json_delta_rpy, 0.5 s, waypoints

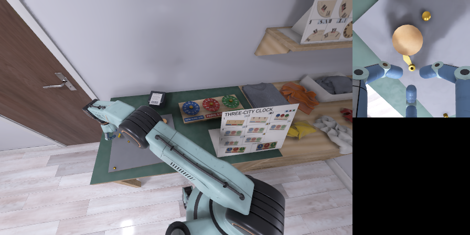R 428 534 48, 0 0 -100, -87 -49 0, 30, tips 0 -23 133, 20 11 133, -20 12 133. Base. Head -7 56. Camera 40 201 734, 56 -7 -83, -13 -99 0

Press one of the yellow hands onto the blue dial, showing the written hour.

{"arm": {"position": {"x": -2.8, "y": -0.3, "z": -31.8}, "rotation": {"roll": 0.0, "pitch": 0.0, "yaw": 0.5}, "grip": 0.06, "thumb": {"thumb_x": 0.0, "thumb_y": 7.7, "thumb_z": -2.5}, "index": {"index_x": -10.2, "index_y": -5.5, "index_z": -3.6}, "middle": {"middle_x": 9.4, "middle_y": -5.2, "middle_z": -3.6}}, "base": {"forward": 0.1, "left": 0.0, "turn_left": 0.0}}
